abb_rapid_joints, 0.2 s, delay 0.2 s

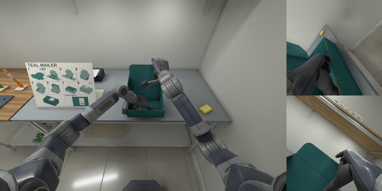R joints 17 45 -46 98 -7 -52 35, 656 -57 1064, 73 12 -67, 66 12 74, 72, tips 15 -12 123, 15 106 124, 6 43 74, -10 40 66, -21 39 59. L joints 23 56 -69 70 73 -64 -58, 555 12 813, 22 2 -98, -2 100 1, 70, tips 15 10 123, 16 -106 123, 6 -44 74, -10 -40 66, -22 -39 59. Torso joints 532. Base. Camera 114 1 1395, 71 0 -71, 1 -100 0
T_ROB_R: MoveAbsJ [16.7,45.5,-45.6,97.5,-6.8,-52.5,35.3], vmax, fine, tool0;
T_ROB_R: g_MoveTo 71.9;
T_ROB_R: Set_thumb [14.8,-12.3,122.9];
T_ROB_R: Set_index [15.2,105.7,123.7];
T_ROB_R: Set_middle [6.5,43.5,74.0];
T_ROB_R: Set_ring [-9.9,40.3,65.9];
T_ROB_R: Set_little [-21.5,38.7,59.2];
T_ROB_L: MoveAbsJ [22.7,56.5,-69.0,70.2,73.5,-63.8,-57.9], vmax, fine, tool0;
T_ROB_L: g_MoveTo 70.4;
T_ROB_L: Set_thumb [15.5,10.4,122.6];
T_ROB_L: Set_index [15.7,-106.3,123.4];
T_ROB_L: Set_middle [6.4,-43.7,74.2];
T_ROB_L: Set_ring [-9.7,-40.1,66.0];
T_ROB_L: Set_little [-21.5,-39.0,59.2];
Set_torso [531.6];
Set_base [0.0,0.0,0.0];

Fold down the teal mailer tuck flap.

T_ROB_R: MoveAbsJ [16.8,45.4,-45.7,97.0,-7.3,-52.0,36.1], vmax, fine, tool0;
T_ROB_R: g_MoveTo 72.2;
T_ROB_R: Set_thumb [14.8,-12.5,123.2];
T_ROB_R: Set_index [15.2,105.7,123.2];
T_ROB_R: Set_middle [6.5,43.5,74.1];
T_ROB_R: Set_ring [-9.9,40.4,66.0];
T_ROB_R: Set_little [-21.2,39.5,59.6];
T_ROB_L: MoveAbsJ [22.1,56.5,-69.9,69.0,72.7,-64.2,-58.0], vmax, fine, tool0;
T_ROB_L: g_MoveTo 55.7;
T_ROB_L: Set_thumb [16.2,7.2,123.3];
T_ROB_L: Set_index [20.1,-91.7,127.6];
T_ROB_L: Set_middle [5.7,-43.6,74.3];
T_ROB_L: Set_ring [-9.7,-40.1,66.1];
T_ROB_L: Set_little [-20.6,-38.6,59.3];
Set_base [-0.1,0.1,0.0];
